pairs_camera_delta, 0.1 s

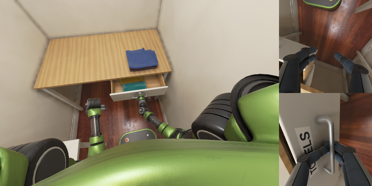R 4 23 1016, -11 -27 96, 12 95 28, 0, tips 0 3 139, 12 6 144, -12 6 145. L -325 144 863, 13 22 97, -93 36 5, 46, tips 0 32 145, 12 -31 147, -12 -31 146. Base. Head -12 64. Camera 1652, 0 -44 -90

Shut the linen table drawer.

R: position x=-7 y=-31 z=+11 rotation rx=-0.2 ry=-0.1 rz=+0.2 thumb thumb_x=+0 thumb_y=+8 thumb_z=-5 index index_x=+0 index_y=-14 index_z=-6 middle middle_x=+0 middle_y=-15 middle_z=-7 | L: position x=+0 y=+0 z=+0 grip=+1 thumb thumb_x=+0 thumb_y=+0 thumb_z=+0 index index_x=+0 index_y=+0 index_z=+0 middle middle_x=+0 middle_y=-1 middle_z=+0
